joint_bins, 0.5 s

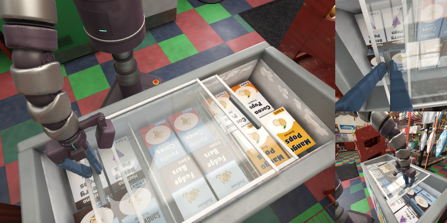R joints -36 25 15 14 3 11 -42, 670 236 829, 18 18 -97, -71 71 0, 16. Torso joints 303. Camera 769 516 1540, -47 -15 -87, -30 95 0

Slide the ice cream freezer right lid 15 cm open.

128 128 128 128 129 128 127 84 128
